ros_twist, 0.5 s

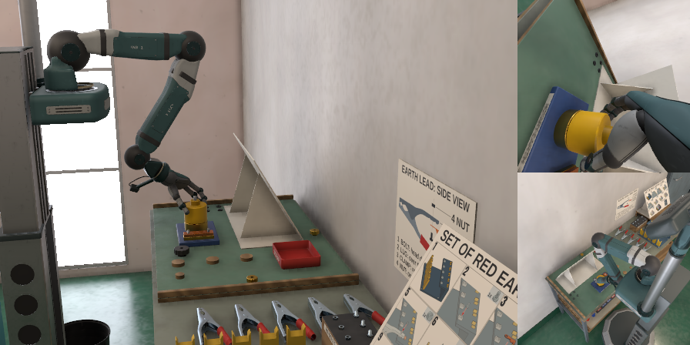R 389 47 101, 49 -40 -78, 63 78 0, 74, tips 15 1 124, 24 90 125, 6 90 126. Base. Camera 237 -1801 685, 18 95 -25, 98 -19 -1

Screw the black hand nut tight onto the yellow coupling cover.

twist: {linear: {x: 0.004, y: -0.032, z: 0.107}, angular: {x: 0.12, y: 0.06, z: -0.23}}
gripper: {position: 0.066}
thumb: {thumb_x: 0.001, thumb_y: 0.019, thumb_z: 0.000}
index: {index_x: 0.000, index_y: -0.017, index_z: 0.000}
middle: {middle_x: 0.000, middle_y: -0.015, middle_z: -0.002}
cmd_vel: {linear: {x: 0.000, y: 0.000}, angular: {z: 0.000}}
